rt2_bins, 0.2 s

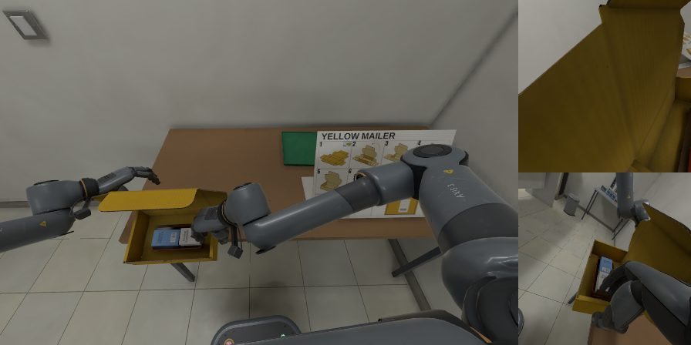R 369 93 841, 0 1 -100, 34 94 1, 39, tips 17 19 123, 26 74 124, 6 75 124, -15 75 121. L 554 306 852, 16 -42 -89, -73 55 -40, 52, tips 17 -12 124, 27 -81 124, 6 -81 125, -16 -81 121. Base. Head -7 49. Camera 128 -7 1377, 66 -8 -75, -12 -99 0

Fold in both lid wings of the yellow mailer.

0 129 134 112 125 128 130 150 128 128 128 128 128 128 128 128 128 128 128 128 128 128 128 128 128 128 118 128 128 128 128 128 128 128 128 128 128 128 128 128 128 128 128 128
